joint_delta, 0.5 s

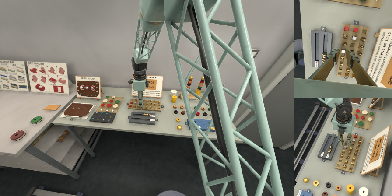R joints -27 36 106 0 39 -64, 685 336 70, -2 0 -100, 100 0 -2, 27. Torso joints 21. Camera 65 219 660, 76 8 -65, 11 -99 0

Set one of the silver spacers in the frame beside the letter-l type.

R499501506497484503500
